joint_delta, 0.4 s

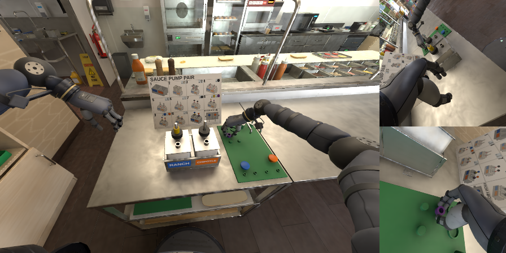R joints 75 38 -87 63 117 -60 -66, 621 -194 24, 0 0 -100, 18 98 0, 19, tips 15 30 124, 23 64 125, 6 64 125, -10 40 66, -21 39 59. L joints 98 76 -85 102 126 -82 -57, 441 322 232, -1 0 -100, -10 100 0, 44, tips 15 -17 124, 23 -76 126, 6 -77 125, -10 -40 66, -21 -39 59. Torso joints 648. Base. Camera 131 5 562, 71 4 -71, 6 -100 0

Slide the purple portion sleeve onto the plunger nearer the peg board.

R522513504537490490538483t501512497i499494499m500494498r500500495l501500496 L500501500500500500500499t500501500i500500500m500500500r500500500l500499499 B500500500
